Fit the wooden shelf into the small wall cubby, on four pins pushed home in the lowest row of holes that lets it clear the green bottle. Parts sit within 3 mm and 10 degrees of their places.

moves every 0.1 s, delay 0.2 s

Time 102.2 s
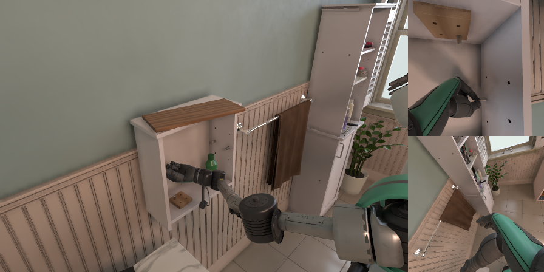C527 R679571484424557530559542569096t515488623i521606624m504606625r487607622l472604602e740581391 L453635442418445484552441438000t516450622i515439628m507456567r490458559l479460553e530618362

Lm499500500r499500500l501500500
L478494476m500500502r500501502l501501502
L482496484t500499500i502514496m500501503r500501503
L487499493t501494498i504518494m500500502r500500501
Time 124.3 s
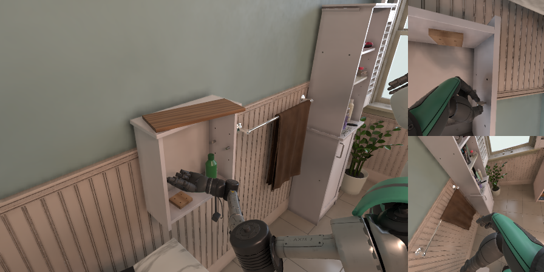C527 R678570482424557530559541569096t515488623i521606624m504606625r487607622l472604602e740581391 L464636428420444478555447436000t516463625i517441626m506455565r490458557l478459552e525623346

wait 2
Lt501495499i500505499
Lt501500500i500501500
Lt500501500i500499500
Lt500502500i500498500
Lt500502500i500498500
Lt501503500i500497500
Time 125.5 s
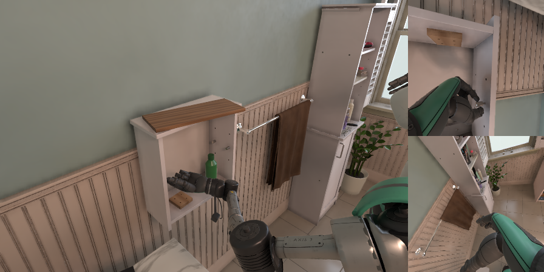C527 R678570482424557530559541569096t515488623i521606624m504606625r487607622l472604602e740581391 L464636427420444478555447436007t516469625i516437626m507455566r490459558l478460553e524623346

L502500501i500501500r500500502l500500504
L504500503m500500502r500500502
L507499506r500500502
L509499507498499499500r500500502
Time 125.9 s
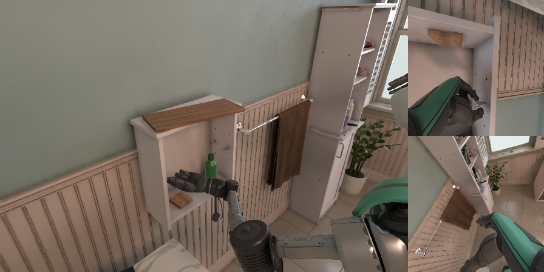C527 R678570482424557530559541569096t515488623i521606624m504606625r487607622l472604602e740581391 L464636428420444478555447436008t516469624i515437625m507455570r490459562l479461558e524623346

L510499505496498499500m500500502r500500502
L508500502496497499500
L505500500497498500500r500500502
L502500499498499500500m500501501r500501501
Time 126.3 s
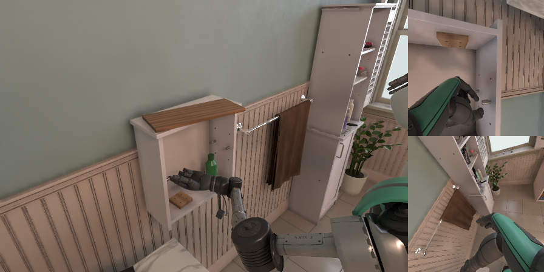C527 R678571482424557530559541569096t515488623i521606624m504606625r487607622l472604602e740581391 L468636430420444478556444439007t516469624i516437625m507456573r490459564l478461559e526624349

L500500499r500501501
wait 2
L500499499t499496500i500504500
L499498498
L498498498500500499500i500504500
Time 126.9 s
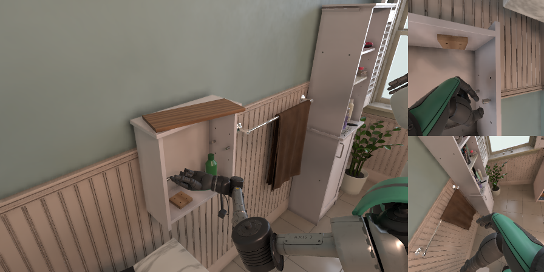C527 R678570482424557530559541569096t515488623i521606624m504606625r487607622l472604602e740581391 L469636430420444478557442441007t516469624i516437625m507457574r490460566l478461559e526624349

L498499498t500496500i500505500
L497500497t500496500
L496500496t500496500i500505500
L493499493t500496500i501505500
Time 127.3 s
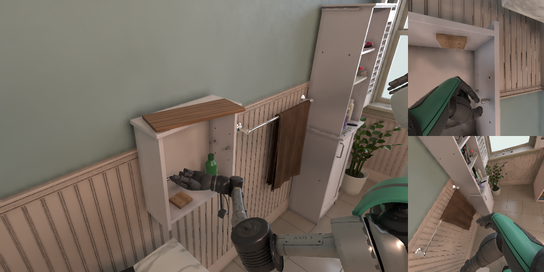C527 R678570482424557530559541569096t515488623i521606624m504606625r487607622l472604602e740581391 L468636429420445478556442441001t515465624i516442625m507457574r490460566l478461559e525624348

L488499488t500496500i501505500
L482499482t500496500
L476498476t500499499i501506498
L477498476t501494498i502513496m500500499r500500499l501500499
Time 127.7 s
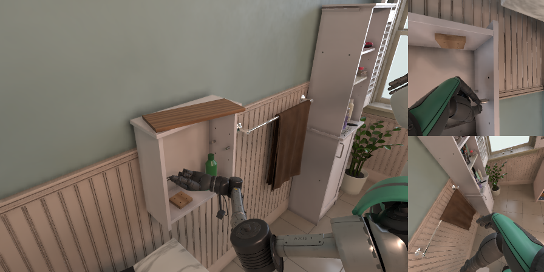C527 R679571483424557531559541569096t515488623i521606624m504606625r487607622l472604602e740581391 L467636429419445480555442440000t515460624i516445626m507457574r490460566l478461559e525623346

Lt501490497i503520494m500500497r500500497l501500497
Lt501490497i503520494
Lm500500497r500500497
L481497477500494501500t500501500i502512497m500500497r500500497l501499498
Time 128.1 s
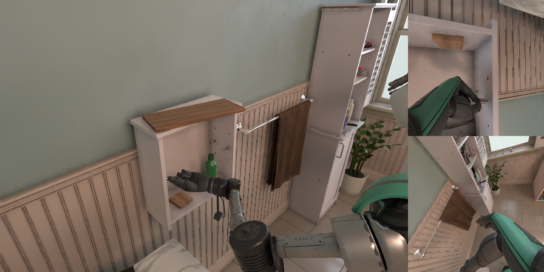C527 R679571484424557530559542569096t515488623i521606624m504606625r487607622l472604602e740581391 L466636429418445483553441439000t516455623i516443627m507457573r490460565l479461558e523623343

Lm500500497l500500498
Lm500500497r500499498l500499498
Lt500498500i502516496
L485494481t501494498i504520494m500499498r500499498l500499499
